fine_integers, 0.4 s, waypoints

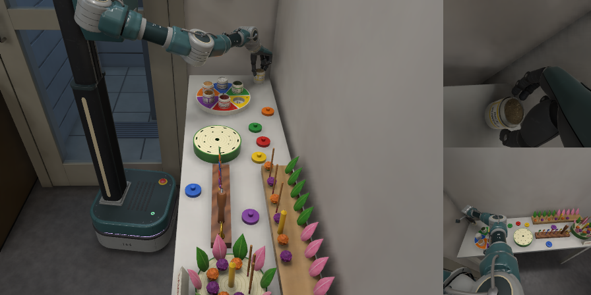R 591 274 60, 10 -7 -99, 54 84 0, 55, tips 15 11 124, 24 82 126, 7 81 126, -10 40 66, -21 39 60. Base. Camera 560 -1229 841, -7 76 -64, 99 10 2
59088,27379,5958,8488,29022,-520,5509,1519,1148,12442,2398,8167,12553,652,8148,12563,-963,3987,6584,-2101,3874,5976,0,0,0

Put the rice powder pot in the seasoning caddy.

59063,27371,4493,8590,28952,-623,4072,1523,1794,12442,2397,7308,12554,650,7211,12564,-976,4031,6521,-2075,3868,5967,1,-2,0
